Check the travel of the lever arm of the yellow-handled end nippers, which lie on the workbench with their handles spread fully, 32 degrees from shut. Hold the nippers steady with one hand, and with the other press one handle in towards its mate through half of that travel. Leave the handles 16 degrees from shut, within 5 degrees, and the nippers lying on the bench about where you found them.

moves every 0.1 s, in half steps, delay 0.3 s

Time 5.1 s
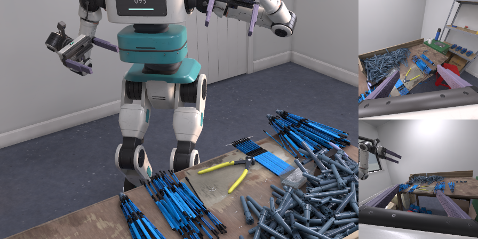C527 R428638643578509438438528426128e382677744 L535606608475550417404475514128e596628689

hold
R500504500 L500504500
R500514500e500514500 L500514500e500514500
R500528500e498530499 L500528500e501528498
R500540500e500540500 L500542500e500540500
R500550500e504542505 L500550500e498550503
R500550500e504542505 L500550500e498550503
R500542500e500540500 L500542500e500544500
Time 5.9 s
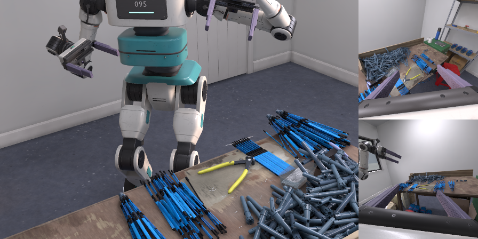C527 R428645643578509438438528426128e382683744 L534613608475550417404475514128e595634689

R500538500e498540499 L500538500e501538498
R500542500e500540500 L500542500e500540500
R500542500e500540500 L500542500e500540500
R500538500e498540499 L500538500e501538498
R500538500e498540499 L500536500e501538498
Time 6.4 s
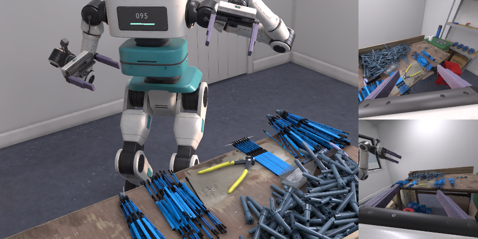C527 R428656643578509438438527426128e383694745 L534624608475550417404475514128e595647690

R500540500e498540499 L500538500e500538500
R500540500e500540500 L500540500e500540500
R500534500e498540496 L500536500e501534498
R500522500e496534491 L500524500e505522496
Re495518492
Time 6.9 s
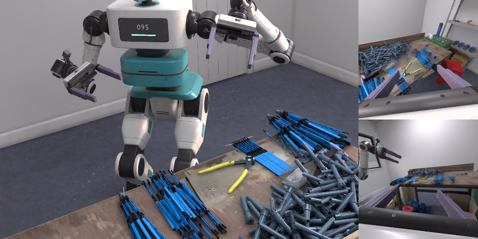C527 R428668643578509438438528426128e383705745 L534636608475550417404475514128e595657689

hold
hold
L500502500
R500502500
R500502500
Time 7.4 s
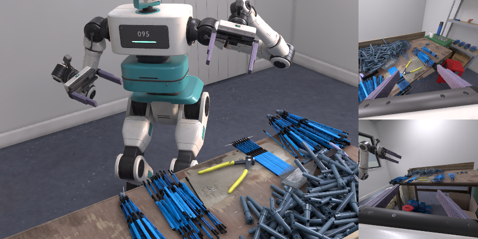C527 R428670643578509438438528426128e382710744 L535638608475550417404475514128e596660689

L499498497
L499494490496500502500
L500488481494498506500
L497482473491496507500
L497474466488496509500e495500488
L498466457484496511500e494506487
L498462448481496512500e495502488
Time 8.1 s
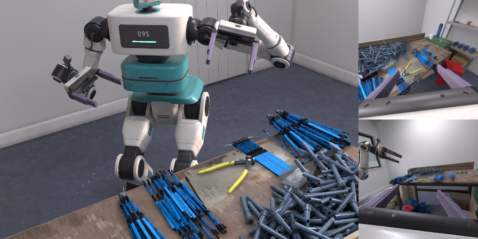C527 R428670643578509438438528426128e382710744 L534636605475546415405473514128e596659689

L499458443478496513500e497500489
L500452442476496513500e495500488
L499448439472496511500e497500486
L497446438469496509500e497500486
L497446438468498507500e494500483
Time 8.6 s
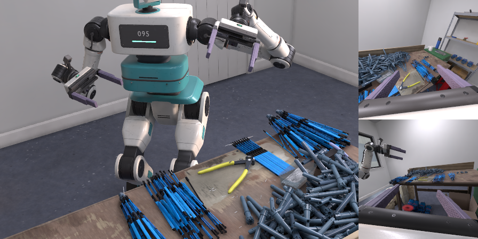C527 R428670643578509438438528426128e382710744 L534625590474527407408465516128e595659685

L494446440466500506500
L488450446464504502500
L479456453463506496500
L471464459463510492500e492496482
L459474467465514488500e498492487
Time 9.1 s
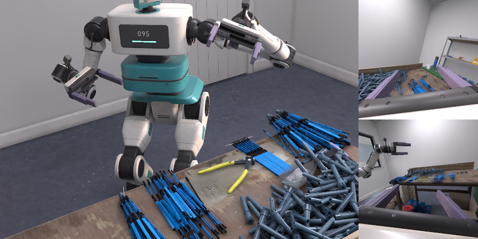C527 R428670643578509438438528426128e382710744 L532610574473496404410466526128e594657681

L449490477466518482500e497490486
L438510484470522475500e497490486
L430530493475526471500e497490486
L426550500477530468500e497488486
L428572504482534464500e497488486
